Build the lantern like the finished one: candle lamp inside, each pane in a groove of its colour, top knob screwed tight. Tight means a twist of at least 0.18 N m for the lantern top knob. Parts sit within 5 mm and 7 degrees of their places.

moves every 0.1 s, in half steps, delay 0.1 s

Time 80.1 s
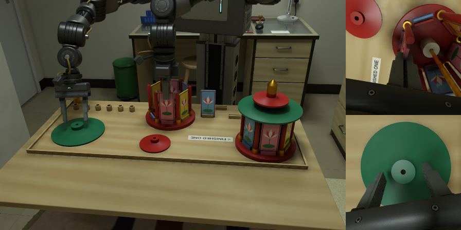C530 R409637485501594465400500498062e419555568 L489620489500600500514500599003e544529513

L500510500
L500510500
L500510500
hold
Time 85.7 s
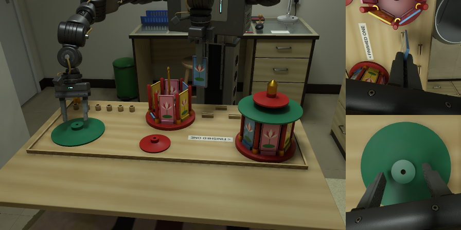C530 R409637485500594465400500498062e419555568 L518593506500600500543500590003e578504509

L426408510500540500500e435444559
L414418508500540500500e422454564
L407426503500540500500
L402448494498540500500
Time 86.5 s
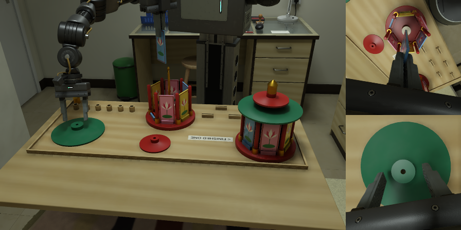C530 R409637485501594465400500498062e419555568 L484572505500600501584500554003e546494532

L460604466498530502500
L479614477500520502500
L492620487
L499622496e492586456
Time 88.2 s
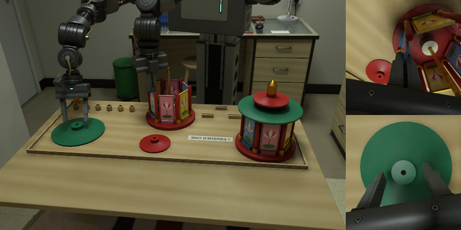C530 R409638484501594465400500498062e420556567 L476618499500600500593500537003e533529522

R500508500 L500512500
R500508500 L500510502
R500510500 L500510500
R502510500 L500510500
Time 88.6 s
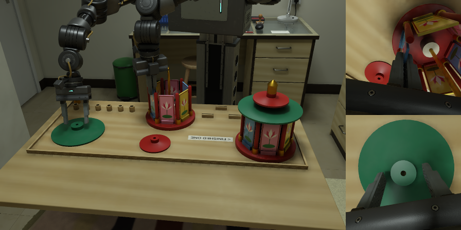C530 R409640484501594465400500498062e420557567 L476620499500600500593500537003e533530522

R500510500 L500510500
R500510500 L500510500
R500510500 L500510500
L500508500
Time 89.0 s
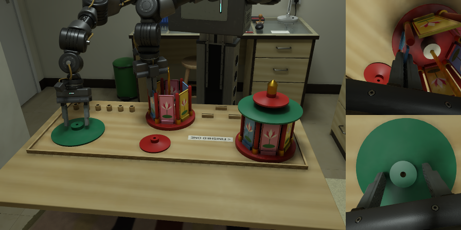C530 R409642484501594465400500498062e420558567 L476622499500600500593500537003e532531522

R500502500 L500504500
hold
hold
R500500500500500500460 L500500500500500500515
R500500500500500500460
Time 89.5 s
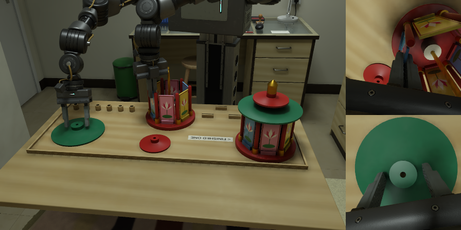C530 R409643484501594465400500498062e421559567 L476623499500600500593500537003e532532522

R502500500500500500460
R500500500500500500460
R500498500500500500460
hold
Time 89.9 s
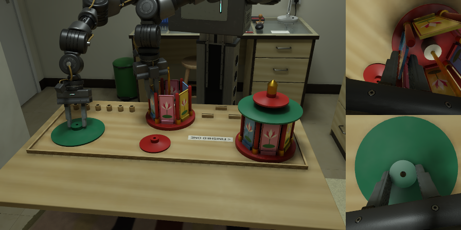C530 R409643484501594465400500498040e421559567 L476623499500600500593500537018e532532522

R502490500 L502488500
R504472501 L502468500
R518450505 L502444498502496500500
R539430512 L505428493502492500500
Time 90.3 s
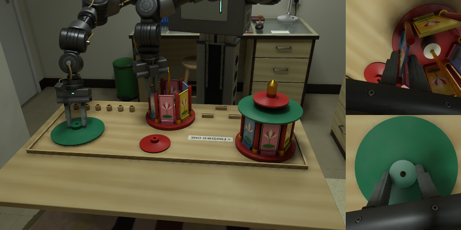C530 R409641484501594465400500498040e420558567 L476621499500600500593500537018e533531522

R560420517 L511436477504484501528
R576418519 L518464460508474503500
R586422520 L524496447509466505500
R586426518 L527510441509462507500
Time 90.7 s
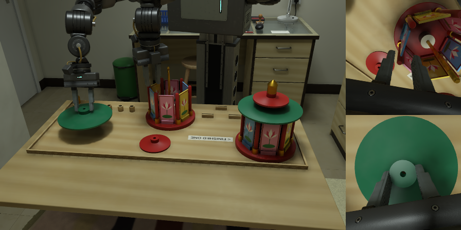C530 R419626487500594465400500498040e415548571 L478609495499600503588500547036e534525522

R588424521 L527514439509460507500
R586424522 L524514443509460507500
R588424523 L522522445507460507500
R588424523e528436490 L520530446507460509500
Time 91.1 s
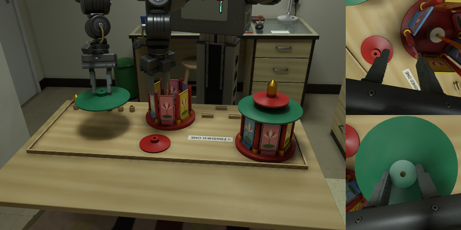C530 R438610492500594465400499498040e416537571 L484612482492599509570500571046e539533516

R588424521e536422491 L519540450507460509500
R588424521e541412494 L519544452507460511500
R590428523e547414495 L516548456505460511500
R591434525e551422495 L515546454505458511500
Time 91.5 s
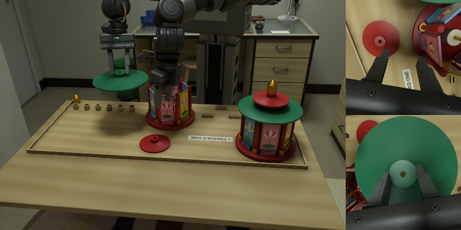C530 R455595496500594465400500498040e423521570 L487620472483598510548500588046e544542511

R595452526e552444489 L514548456505460511500
R602474524e555464482 L515546454503460510500
R606494525e562468478 L515548454500460512500
R608506525e566474477 L515550454500460512500
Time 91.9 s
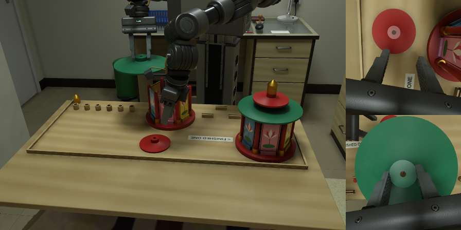C530 R475587501500594465400499498040e434512567 L490629463474596506522500598046e548551508

R592512523e558486478 L514544462501464510500
R564516517 L508534475501474508500
R531514510500500498500 L502522486499484506500
R511508506
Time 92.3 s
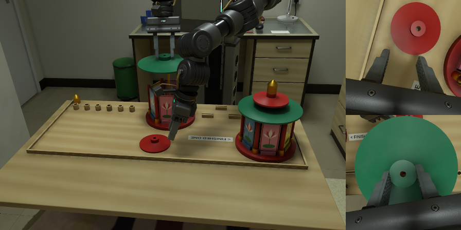C530 R490589504500594465400499498040e442510564 L493637456467594501502500600046e551557506

L498502500500498500500
hold
hold
hold
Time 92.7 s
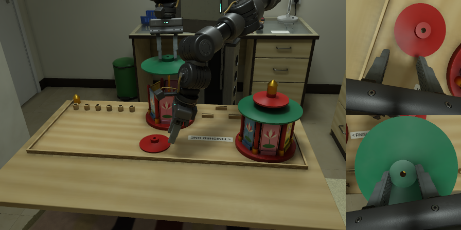C530 R492590505501594466400500498040e443511563 L492638456466594500498500600046e552558506

R500502500
R500504502
R500506502
R500508502
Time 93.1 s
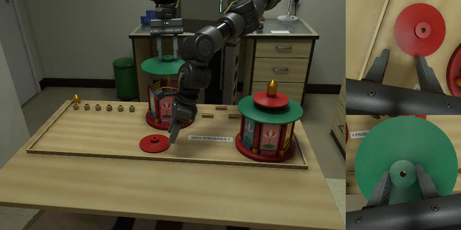C530 R492591505501594466400500498040e443511563 L492638456466594500498500600046e552558506

R500510502
R500512502498500500500
R500512502496500499500
R500512502494500499500
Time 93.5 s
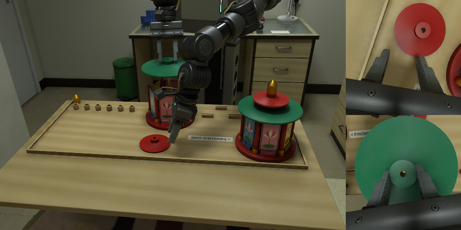C530 R492593505501594465400500498040e442512563 L492638456466594500498500600046e552558506

R500510502
R500510502496500499500
R500510502
R500512502
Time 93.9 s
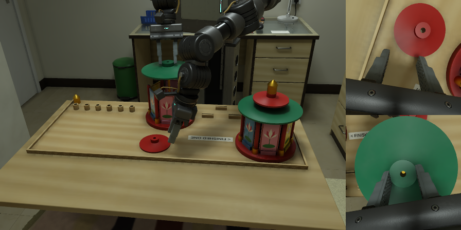C530 R492595505501592462400500498040e441514562 L492638456466594500498500600046e552558506

R500512500502500500500
R500512500
hold
hold
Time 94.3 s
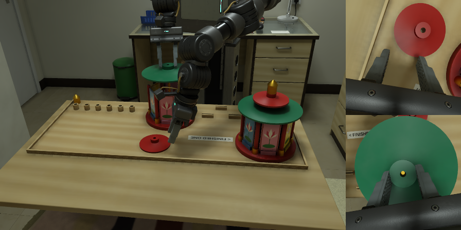C530 R492598505501593463400500498040e441516562 L492638456466594500498500600046e552558506

hold
R500512500504500501500
R500526500508500501500
R500544500
R500552500
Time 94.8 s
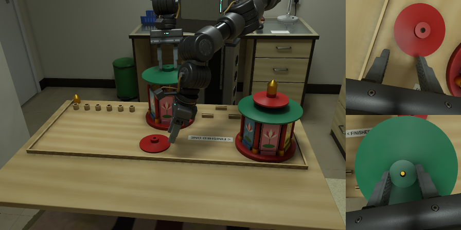C530 R492600505501594465400500498040e442517561 L492638456466594500498500600046e552558506

R502546500
R500532500500500500516
R500516500
hold
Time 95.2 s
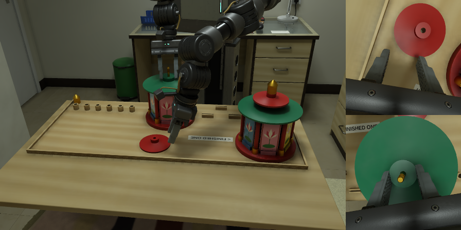C530 R491609505501594466400500498048e442524558 L492638456466594500498500600046e552558506

hold
R500496502 L498500502
R500482502 L487498506
R495466505500498500500 L470496514
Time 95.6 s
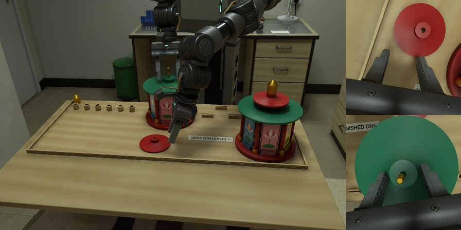C530 R492610505501594466400500498056e442524558 L492638456466594500498500600046e552558506

R479462521502494500500 L448494525
R460472543504488501490e451472533 L435494529
R437496562508484499500e429486543 L442500526
R423518572510480499500 L461504517
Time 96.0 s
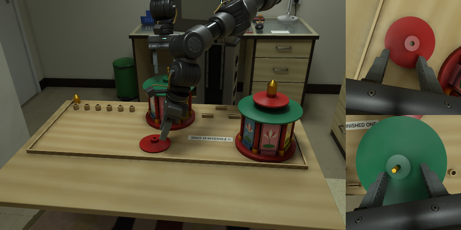C530 R488603509502594467400500494056e437519562 L484638460466594500498499600046e543559511

R415530573510478501500 L483506506
R414534569510478501500
R410536566512478502500
R406536563512478504500
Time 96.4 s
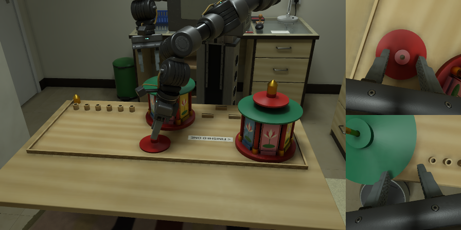C530 R472608523505596473402500480046e420521573 L478638462466594500498500600046e538561515

R401536557510476503500e430518565
R398536550510476503500
R395536544510478503500
R395534540509478505500
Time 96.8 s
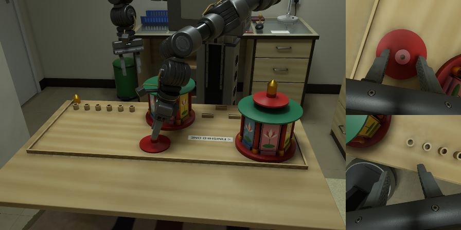C530 R452615534507598481406500465046e405525586 L479638462466594500498500600046e538561515

R392536533509478505500
R391536527509478505500
R392536521509478505500e477514535
R389534517509476507500e484510526
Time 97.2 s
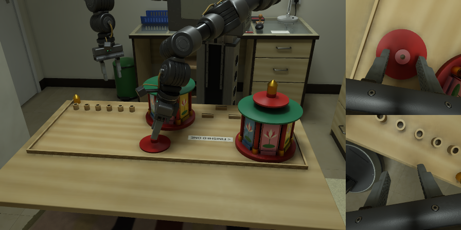C530 R431622541507599489413500451046e396531597 L479638462466594500498500600046e538561515

R387534510507476507500e490512517
R388534504507478507500
R389536500507478507500
R396536495507478507500e500534488
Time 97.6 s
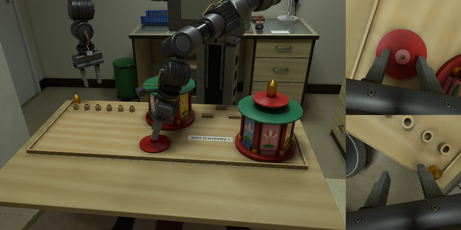C530 R409629544504600495421500438046e394533601 L479638462466594500498500600046e538561515

R422534495507482507500e502534484
R450528497505486507500e502528488
R478516497e501516494
hold
